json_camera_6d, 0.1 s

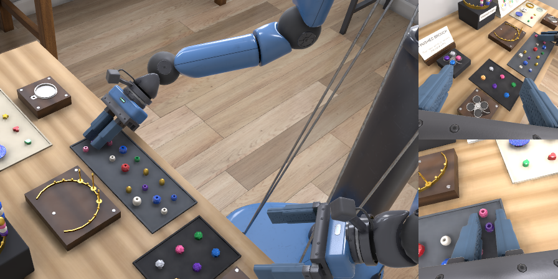R -259 -2 1129, -70 71 -2, -64 -61 47, 23. L 93 156 757, -88 12 46, 27 -68 69, 94. Base. Camera 861, 12 -69 -72
{"right": {"position": [-0.259, -0.002, 1.129], "rotation": [-0.321, -0.343, -0.883, -0.636, -0.612, 0.470], "gripper": 0.023}, "left": {"position": [0.093, 0.156, 0.757], "rotation": [-0.398, -0.725, -0.562, 0.265, -0.677, 0.686], "gripper": 0.094}, "base": [0.000, 0.000, 0.000]}

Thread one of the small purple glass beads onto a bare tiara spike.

{"right": {"position": [-0.259, -0.002, 1.128], "rotation": [-0.322, -0.343, -0.882, -0.636, -0.612, 0.470], "gripper": 0.009}, "left": {"position": [0.093, 0.156, 0.757], "rotation": [-0.398, -0.725, -0.562, 0.265, -0.677, 0.686], "gripper": 0.094}, "base": [0.000, 0.000, 0.000]}
